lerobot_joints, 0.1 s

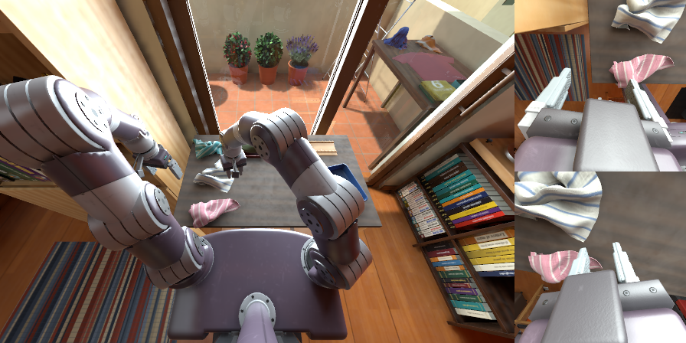R joints -38 34 22 82 4 40 14, 415 102 113, 0 6 -100, 36 -93 -6, 41. L joints 28 20 -7 126 0 41 -38, 354 344 214, 1 1 -100, -18 -98 -1, 94. Torso joints 698. Base. Head 0 57. Camera 12 2 760, 54 0 -84, 0 -100 0
{"right_j1.pos": -38.1, "right_j2.pos": 34.1, "right_j3.pos": 21.8, "right_j4.pos": 81.6, "right_j5.pos": 4.1, "right_j6.pos": 40.3, "right_j7.pos": 13.7, "right_grip.pos": 44, "left_j1.pos": 27.6, "left_j2.pos": 20.0, "left_j3.pos": -7.4, "left_j4.pos": 125.8, "left_j5.pos": -0.2, "left_j6.pos": 40.9, "left_j7.pos": -37.6, "left_grip.pos": 100, "t1.pos": 698.0, "forward.pos": 0.0, "left.pos": 0.0, "turn_left.pos": 0.0, "pan.pos": 0.0, "tilt.pos": 57.4}

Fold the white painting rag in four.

{"right_j1.pos": -39.9, "right_j2.pos": 35.8, "right_j3.pos": 21.8, "right_j4.pos": 80.5, "right_j5.pos": 2.9, "right_j6.pos": 39.6, "right_j7.pos": 25.4, "right_grip.pos": 44, "left_j1.pos": 27.6, "left_j2.pos": 19.9, "left_j3.pos": -7.4, "left_j4.pos": 125.9, "left_j5.pos": -0.2, "left_j6.pos": 40.9, "left_j7.pos": -37.6, "left_grip.pos": 100, "t1.pos": 698.0, "forward.pos": 0.0, "left.pos": -0.1, "turn_left.pos": 0.0, "pan.pos": -0.1, "tilt.pos": 57.4}
